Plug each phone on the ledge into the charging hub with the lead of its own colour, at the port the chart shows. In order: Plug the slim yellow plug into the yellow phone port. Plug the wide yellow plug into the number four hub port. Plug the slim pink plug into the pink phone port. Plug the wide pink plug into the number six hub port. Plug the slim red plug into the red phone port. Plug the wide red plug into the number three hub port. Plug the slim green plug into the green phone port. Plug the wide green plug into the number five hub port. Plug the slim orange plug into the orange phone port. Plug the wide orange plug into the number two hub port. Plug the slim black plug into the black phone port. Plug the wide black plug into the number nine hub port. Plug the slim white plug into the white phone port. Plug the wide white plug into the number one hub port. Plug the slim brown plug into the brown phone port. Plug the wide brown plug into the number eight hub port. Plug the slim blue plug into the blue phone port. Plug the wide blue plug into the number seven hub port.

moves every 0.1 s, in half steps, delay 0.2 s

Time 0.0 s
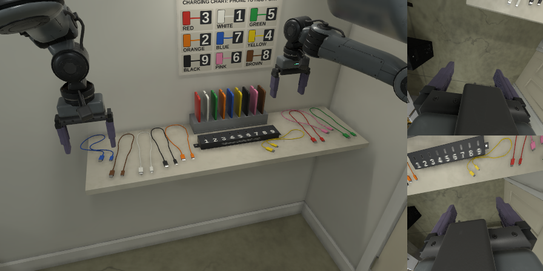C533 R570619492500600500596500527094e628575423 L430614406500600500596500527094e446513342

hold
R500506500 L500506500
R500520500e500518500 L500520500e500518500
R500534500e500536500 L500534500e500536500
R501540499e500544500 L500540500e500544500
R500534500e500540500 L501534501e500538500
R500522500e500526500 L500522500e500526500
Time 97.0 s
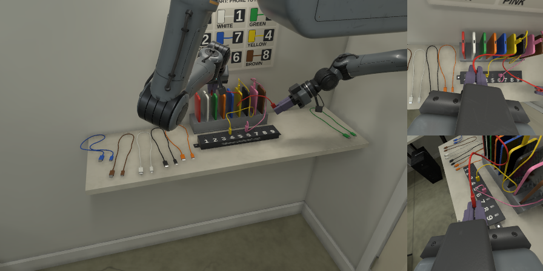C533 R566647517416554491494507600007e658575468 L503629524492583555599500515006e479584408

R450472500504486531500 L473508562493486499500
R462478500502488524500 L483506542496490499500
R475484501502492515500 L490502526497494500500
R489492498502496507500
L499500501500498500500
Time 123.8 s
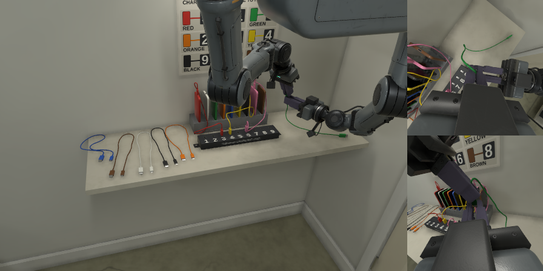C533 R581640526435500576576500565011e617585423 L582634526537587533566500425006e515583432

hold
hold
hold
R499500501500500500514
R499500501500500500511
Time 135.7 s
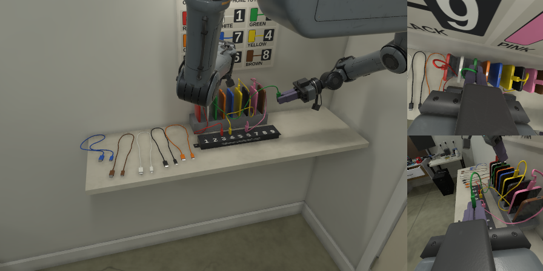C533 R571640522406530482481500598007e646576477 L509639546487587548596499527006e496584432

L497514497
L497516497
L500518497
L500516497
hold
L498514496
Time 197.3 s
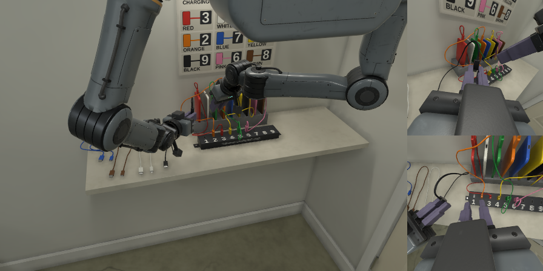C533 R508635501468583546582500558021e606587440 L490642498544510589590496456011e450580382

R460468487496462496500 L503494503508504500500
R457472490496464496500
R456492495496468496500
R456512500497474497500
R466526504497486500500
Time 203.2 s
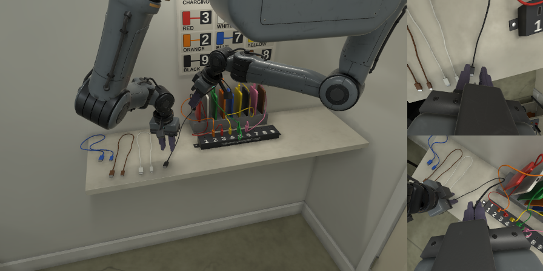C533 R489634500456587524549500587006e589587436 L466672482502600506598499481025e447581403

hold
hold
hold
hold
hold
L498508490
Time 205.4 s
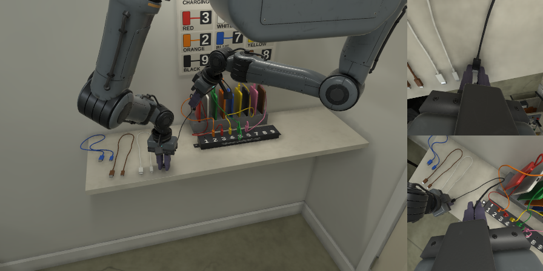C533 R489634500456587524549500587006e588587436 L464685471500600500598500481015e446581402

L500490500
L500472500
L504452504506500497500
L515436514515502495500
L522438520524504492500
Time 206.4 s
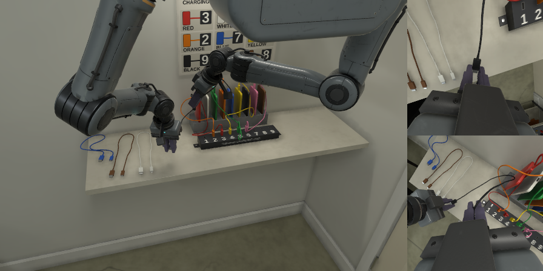C533 R489634500456587524549500587006e588587436 L472667478511595529597496476015e439576388

R550496522501514501500 L532474530536506487500
R575492534503522503500 L534476528536506487500
R592490542503526503500 L534474528536506487500
R596488543504528504500 L532474527536506487500
R596488543504528504500 L529472527536506487500
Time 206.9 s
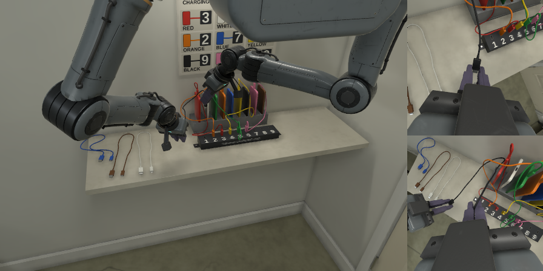C533 R508632508459585534564500577006e598587433 L482659487526576560594494467015e439574381

R598490545504530501500 L531472526535506486500
R597490546504530501500 L532472527535506486500
R597488546504528504500 L533472526536506487500
R590492553503528503500 L532472524535506489500
R579496568500532500500 L531472523534506487500
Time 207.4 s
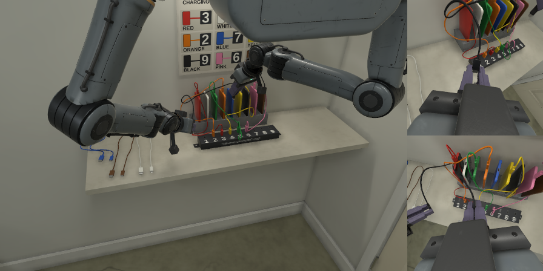C533 R532629519467582546581500559006e609586426 L489652494537551578592494461015e443576379

R554500586499532499500 L528470526535506486500
R523506595494528497500 L531468526536506487500
R502510595491524497500 L531470523535506489500
R492510585491520497500 L529472522534506487500
R490508564493516496500 L525474517529504489500
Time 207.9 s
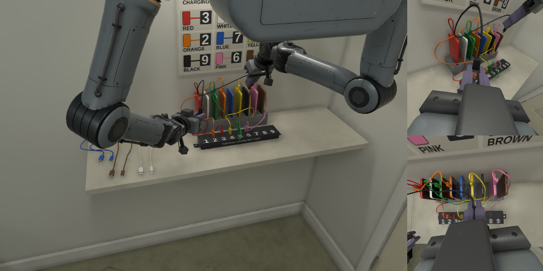C533 R544630542481585550594501535006e603587438 L498644500546518587589498454015e450580383

R493504540496510496500 L519482512521502492500
R496502519499504499500 L510490507513502495500
R500502506 L504496501
hold
hold
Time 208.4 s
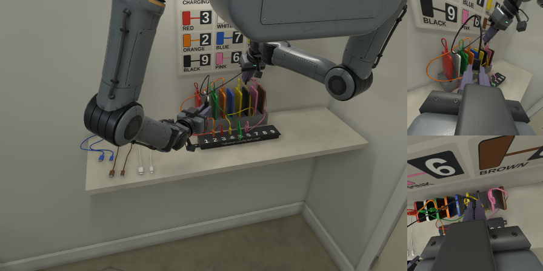C533 R542631552487587548596500527006e597586449 L502640503548500587587501452015e454582388

L500500500
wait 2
R503502511
R506504522
R510504531
R511508532
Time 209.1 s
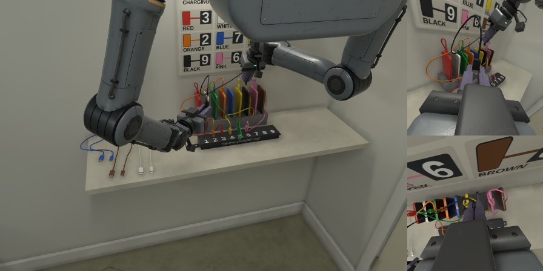C533 R543632555486587548596500527006e596586451 L502640503548500588587500452015e454582388

R508518521
R505524507
R500520494
R500514489
R498506485
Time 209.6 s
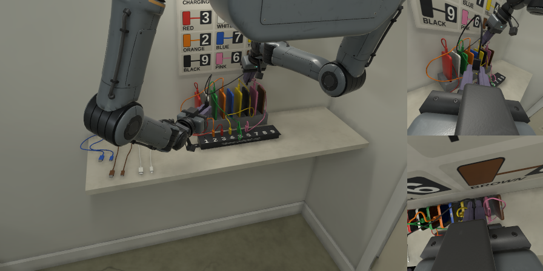C533 R545636559486587548596500527006e594586453 L502640503548500587587500452015e454582388

R498500482
R501500476
R502502472
R502500469
R503500467
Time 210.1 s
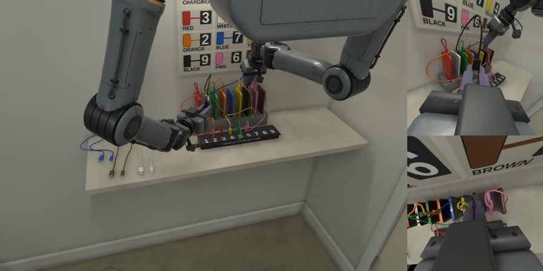C533 R544637553486587548596500527006e597586448 L502640503548500587587500452015e454582388

R505500469
R505498472
R506488484
R506478500
R502478521
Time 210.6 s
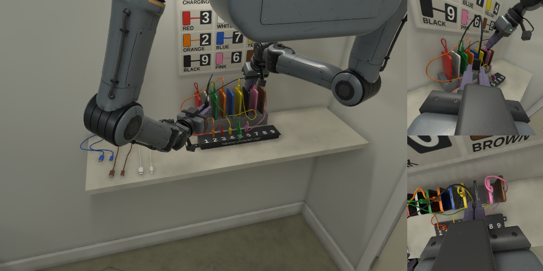C533 R546635546486587548596500527006e601587443 L502640503548500587587500452015e454582388

R496488534
R494494533
R497494527
R498498514
hold
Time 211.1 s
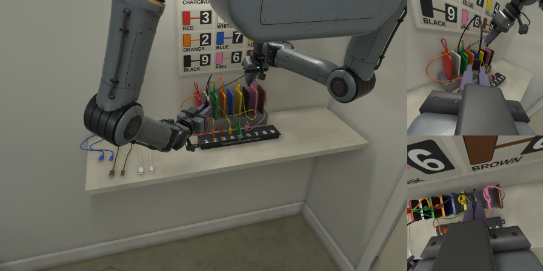C533 R545633553487587548596500527006e598587448 L502639503548500588588500452015e454582388

hold
hold
hold
R500508500
R500516503
R499518507
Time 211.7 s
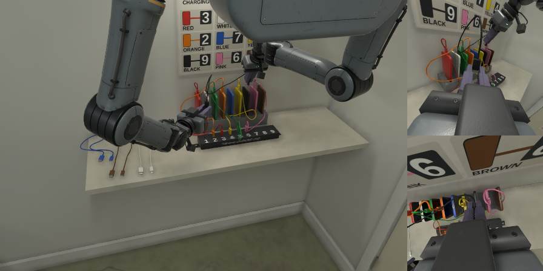C533 R545633553486587548596500527006e597586448 L502639503548500587587500452015e454582388

R498516511
R496510513
R498504511
R499502507
R499504501
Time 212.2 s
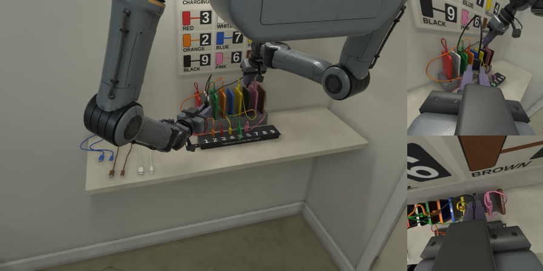C533 R544637556486587548596500527006e595586450 L502639503548500588588500452015e454582388

R500506500
R500506500
R500508500
R500510500
R501510499
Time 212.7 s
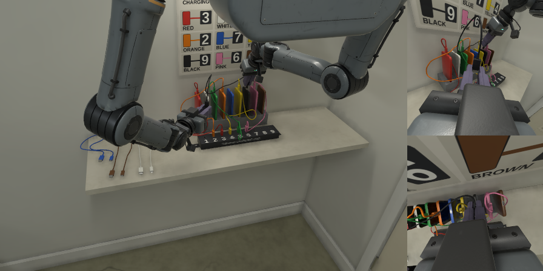C533 R544638556486587548596500527006e595586451 L502639503548500587587500452015e454582388

R501512499
hold
hold
hold
R501512496
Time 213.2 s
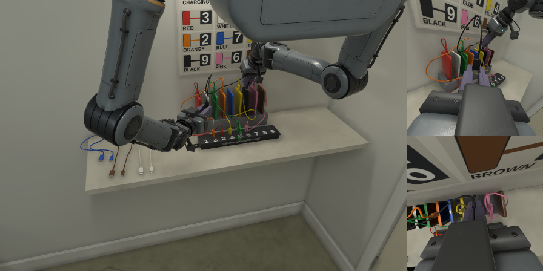C533 R544638557486586549596500527006e595586450 L502640503548500587587500452015e454582388

R501516496
R501518496
R501516496
R503514494
R503512494
R501508496
R500504497
R500502497
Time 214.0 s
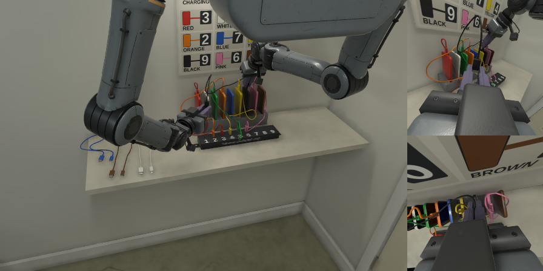C533 R544639557486586549596500527006e595586450 L502639504548500587587500452015e454582388

hold
hold
R501502499499500499515
hold
hold
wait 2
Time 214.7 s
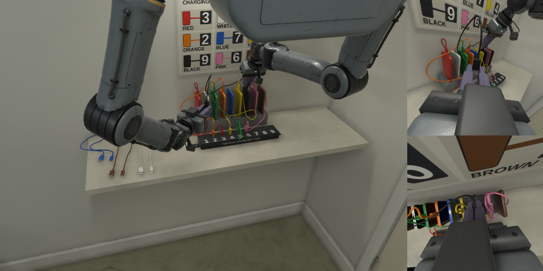C533 R544639556487587548596500527017e595586451 L502639503548500587587500452015e454582388

hold
R501492496
R502480489
R508468474501498501500
R512460454503494503500
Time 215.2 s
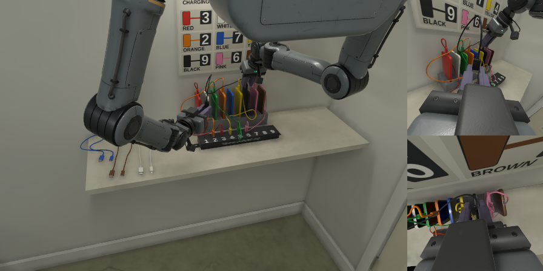C533 R545637555487587548596500527021e596586450 L502639503548500587587500452015e454582388

R520464434506488503500
R522474417509482503500
R515482407509476503500
R498484405509472503500
R471484413506468503500
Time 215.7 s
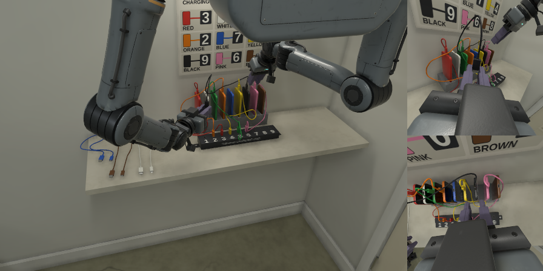C533 R549629536478583550592500540021e605587429 L502640503549500587587500451015e454582388

R442488424500466500500
R423490436497466497500
R414490445496466496500
R410492447496466496500
R407492447496468496500
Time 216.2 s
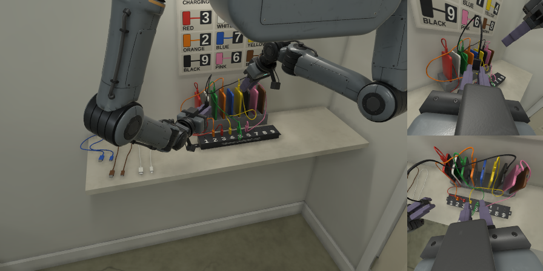C533 R533625516464584542575499567021e607586421 L502639503548500588588500452015e454582388

R410492447496468496500
R412494448494468497500
R422506460496474499500
R437526480497482497500
R457536496499490499500
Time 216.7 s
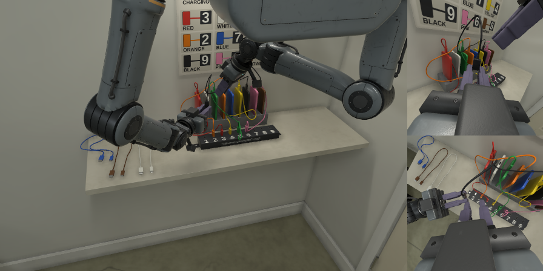C533 R508625502457586526551500586021e599587426 L502640503548500588588500452015e454582388

R473534505
R485528508
R490522507
R493514505
R496506502
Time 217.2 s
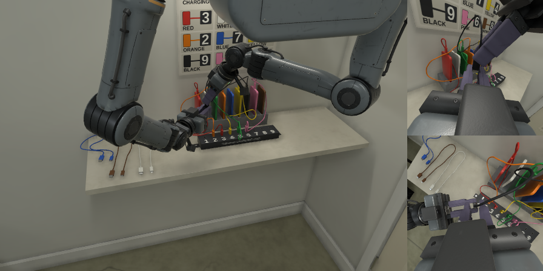C533 R502633503456587524549500587021e595587431 L502639503548500588588500452015e454582388

hold
hold
R500500500500500500479
hold
hold
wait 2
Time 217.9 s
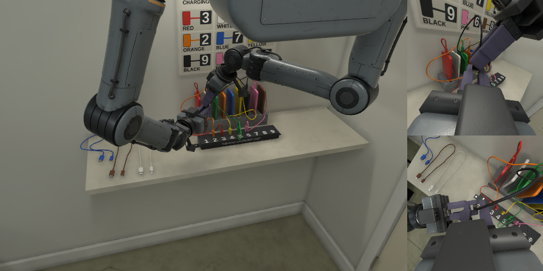C533 R501634503456587524549500587009e595587432 L502639503548500587587500452015e454582388

hold
hold
hold
L500500500500500500514
L500500500500500500511
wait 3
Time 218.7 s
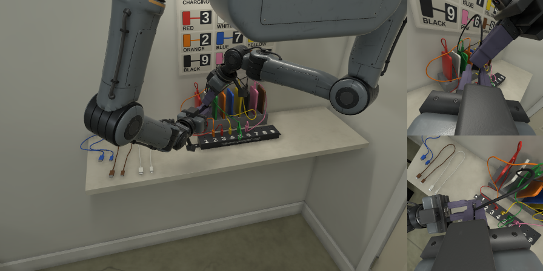C533 R501634503456587524549500587007e595587432 L502639503548500588588500452029e454582388

hold
L495500490500500500494
L488500478
R510502501500502500500 L475506463494498500500
R527502506500506500500 L461514453485494502500
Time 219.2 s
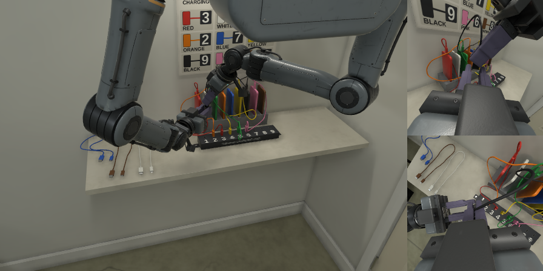C533 R501634503456587524549500587007e595587432 L501639501548500588588500452020e453582386

R553502511501512501500 L456522456475492504500e470476453
R580504517503518503500 L459526470469490504500e472478463
R596506523503522503500 L464526483466488504500
R601506523503524503500 L468526487465488506500
R601504523503524503500 L467528486466488507500
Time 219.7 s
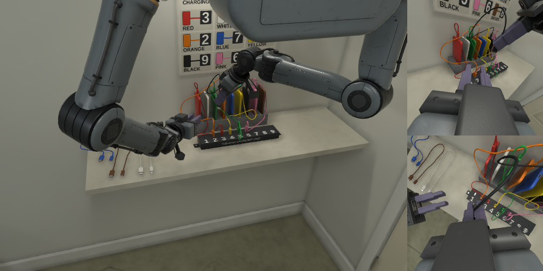C533 R521635508459585532561500579007e603587425 L490646491540526588592492461020e446576376

R603506525503524503500e534488455 L465528484468488505500
R603506525504524504500e527486457 L465526484466488504500
R603504525504524501500e525486461 L467526486465488506500
R604506523504524501500 L467528486465488506500
R603508525503524503500 L467528483468488505500
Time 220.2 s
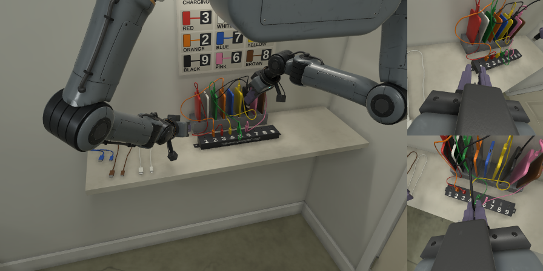C533 R546636513465583543576499565007e612583413 L481653488529553580596487474020e443573372

R597520528501526501500 L468526481468490505500
R588538532500528500500 L465524481465490506500
R562562536497530500500 L464522483465488506500
R528582537494528497500 L465524481466488507500
R507588534491524495500 L465526481468488505500
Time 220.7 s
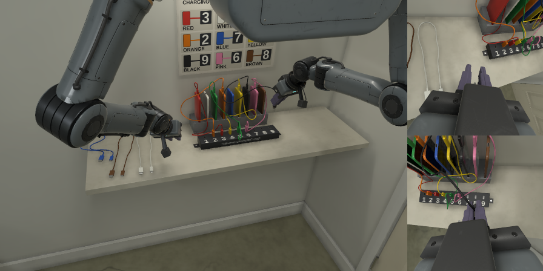C533 R571645521475583551590500543007e615582410 L472660483518577561598485489020e439572374

R495580528491520495500 L465524481466488504500
R492562520494514497500 L468522479465488506500
R495540512496508499500 L467522480465490506500
R497520506 L468524479465490506500
R497506503499502499500 L468522481466488504500
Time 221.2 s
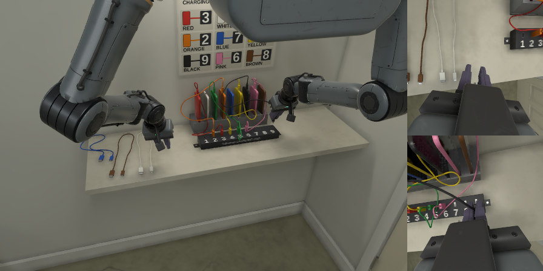C533 R571664528486586548596500528007e608586421 L462666477508593535599490504020e439574381

L470520480466488504500
L470520480468490505500
L475516483472490504500
L483512486477492504500
L490506490486496503500
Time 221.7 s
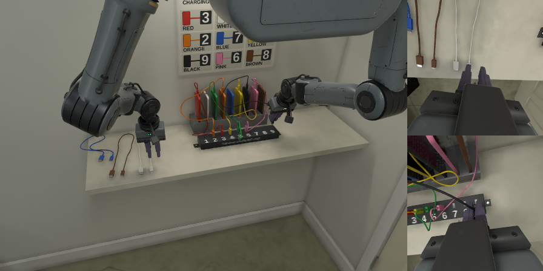C533 R571664529487587548596499527007e607586422 L454672471501600506598497517020e444579392

L496502496
L499502499
hold
hold
hold
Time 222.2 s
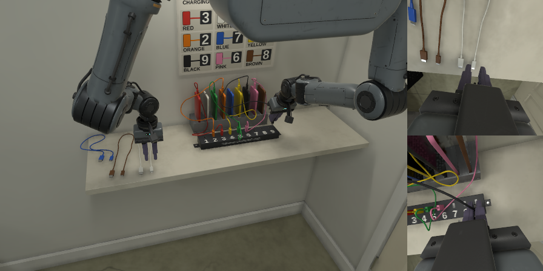C533 R571664529487587548596500527007e607586422 L453673470500600500598500519020e445580395

R500510500 L501506493
R500520503501500501500 L501516484
R499524507 L500530473500498500500
R498522511 L502538469
R496514513 L505538477
R496506513 L501532490
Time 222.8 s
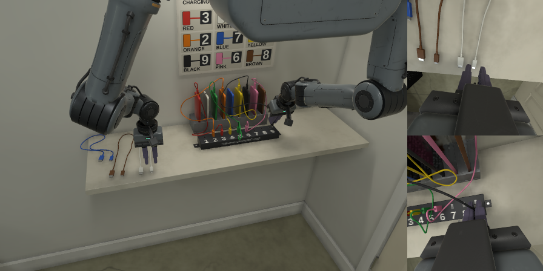C533 R570669530486586548596500527007e606587425 L453679465500600500598500520020e444579392

R496502510 L500524497
R497504503 L500518500500500500480
R501506499
R500506500
R500506500 L500500500
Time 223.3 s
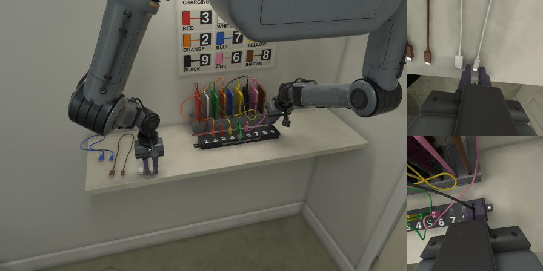C533 R570671532486586548596500527007e605587427 L453685464500600500598500520020e445579394

R500508500
R500510500
R500510500
hold
R500508500
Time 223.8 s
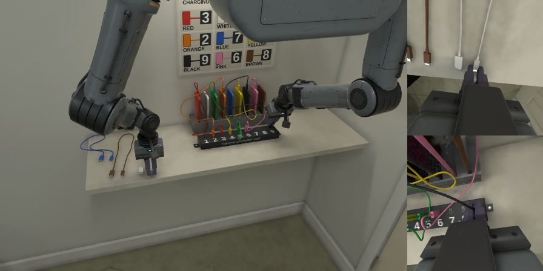C533 R570672532486586549596500527007e605587427 L453685464500600500598500520011e445579394

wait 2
R501512499
R501516499
R501518499
R501518499
hold
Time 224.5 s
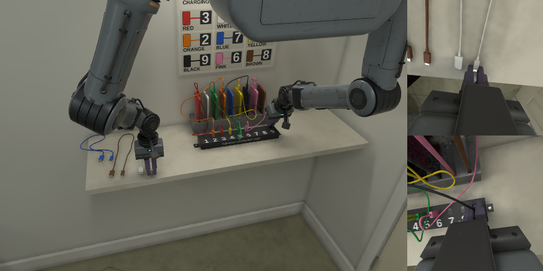C533 R570673532486586549596500527007e605587428 L453685464500600500598500520011e445579394

hold
R501508499
R501504499
R500502500
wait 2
R501502499500500500515
R501502499500500500514
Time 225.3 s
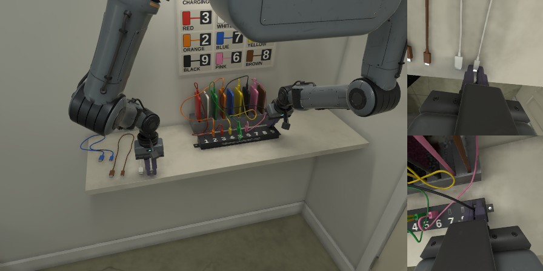C533 R570673532486586549596500527007e605587428 L453685464500600500598500520011e445580394

hold
hold
hold
hold
R499500501
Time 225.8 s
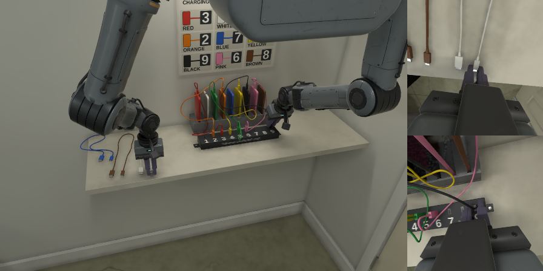C533 R570673532486586549596500527021e605587428 L453685464500600500598500520011e445579394

R499500501
L500492500
L500474500
L504454504504500498500
L512436514514504497500
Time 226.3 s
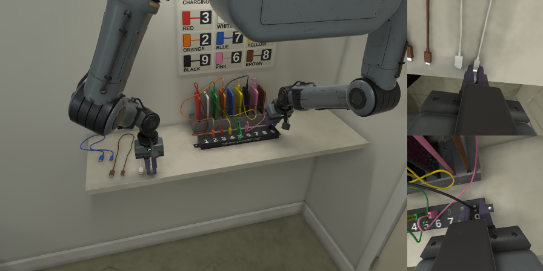C533 R570673532486586549596500527021e605587428 L453682464500600500598500520011e444579392

L516438521523508496500
L522456526531510496500
R501492496 L527470530535512494500
R504480487 L528476532535512494500
R506462481 L528478532535512494500
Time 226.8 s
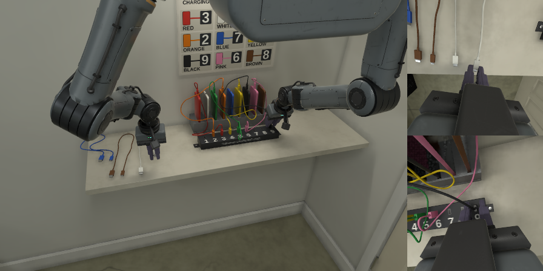C533 R570673532486586549596500527021e605587427 L458668470504597522599493512011e440575381

R508442474501496501500 L529480530535512494500
R509426470504490501500 L528478529535512494500
R510414471507484504500 L528476532537512496500
R505406472510478504500 L528478529537512496500
R497404470509476503500 L528476529535512494500
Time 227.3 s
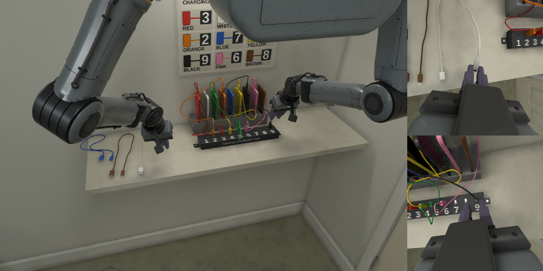C533 R572655525481584550594501534021e611584415 L466662478513585551599487497011e438571374

R472416468506476503500 L526476527535512494500
R442434468504476501500 L527476530535512494500
R420454469500476500500 L526476527535512494500
R407472471499478499500 L528474526535512494500
R401480474499478499500 L528474526535512494500
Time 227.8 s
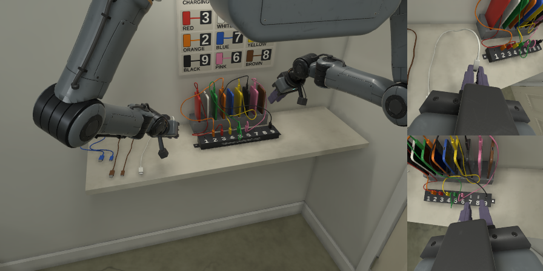C533 R561635516469582548584500554021e616581408 L474656486525563574597485480011e440572372

R403484472497478497500 L528474526535512494500
R403484472497480497500 L528474526534512496500
R403482472497480497500 L528472526534510496500
R403482472497480497500 L528474523534512493500
R401484471497480497500 L529474522534512493500
